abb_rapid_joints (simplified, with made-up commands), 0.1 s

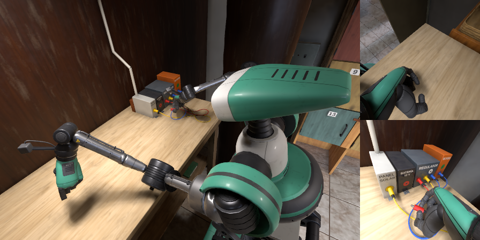R joints 127 60 -116 114 -125 74 -58, 599 -258 52, 31 23 -92, 60 -80 0, 1, tips 17 35 106, 19 57 108, 7 45 63, -10 42 56, -22 42 51. L joints 81 -7 26 70 -58 -115 123, 638 407 124, 58 17 -79, 77 -44 47, 15, tips 17 -26 107, 17 -68 108, 6 -43 74, -10 -40 66, -21 -39 60. Torso joints 162. Base. Camera 48 479 678, 45 -65 -61, -85 -53 -6
T_ROB_R: MoveAbsJ [127.1,59.8,-116.2,113.9,-124.8,74.0,-58.0], v10, fine, tool0;
T_ROB_R: g_MoveTo 0.7;
T_ROB_R: Set_thumb [17.5,35.1,105.9];
T_ROB_R: Set_index [18.7,57.0,107.7];
T_ROB_R: Set_middle [6.6,44.6,62.8];
T_ROB_R: Set_ring [-10.1,42.3,55.9];
T_ROB_R: Set_little [-22.1,42.1,51.0];
T_ROB_L: MoveAbsJ [81.0,-6.9,26.4,70.2,-58.4,-115.0,123.1], v10, fine, tool0;
T_ROB_L: g_MoveTo 14.6;
T_ROB_L: Set_thumb [17.0,-26.2,106.5];
T_ROB_L: Set_index [17.4,-68.3,107.9];
T_ROB_L: Set_middle [6.4,-43.2,74.1];
T_ROB_L: Set_ring [-10.0,-40.4,66.1];
T_ROB_L: Set_little [-21.1,-39.1,59.6];
Set_torso [161.6];
Set_base [0.0,0.0,0.0];

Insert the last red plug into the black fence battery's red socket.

T_ROB_R: MoveAbsJ [125.8,53.7,-115.7,110.3,-123.8,83.5,-44.2], v300, fine, tool0;
T_ROB_R: g_MoveTo 0.0;
T_ROB_R: Set_thumb [19.4,52.7,95.7];
T_ROB_R: Set_index [21.9,39.9,97.2];
T_ROB_R: Set_ring [-10.6,41.8,56.5];
T_ROB_R: Set_little [-21.7,42.1,50.8];
T_ROB_L: MoveAbsJ [81.0,-6.9,26.4,70.1,-58.4,-115.0,123.1], v10, fine, tool0;
T_ROB_L: g_MoveTo 14.7;
T_ROB_L: Set_thumb [17.1,-26.0,106.5];
T_ROB_L: Set_middle [6.4,-43.2,74.2];
T_ROB_L: Set_ring [-10.1,-40.3,65.4];
T_ROB_L: Set_little [-20.7,-39.1,59.7];
Set_base [-0.1,0.0,0.0];
